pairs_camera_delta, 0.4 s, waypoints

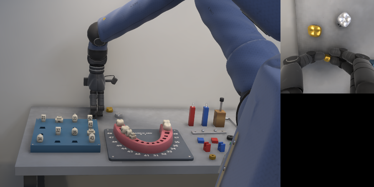R -185 83 1774, -7 95 31, 21 32 -93, 12, tips 0 -18 158, 15 14 159, -15 18 160. Base. Camera 1420, 7 -95 -30

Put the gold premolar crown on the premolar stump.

position x=+11 y=-65 z=-31 rotation rx=-0.1 ry=+1.3 rz=+0.6 grip=-3 thumb thumb_x=+0 thumb_y=+2 thumb_z=-1 index index_x=+0 index_y=+0 index_z=+0 middle middle_x=+0 middle_y=-2 middle_z=-1 | base forward=+0 left=+0 turn_left=+0.0
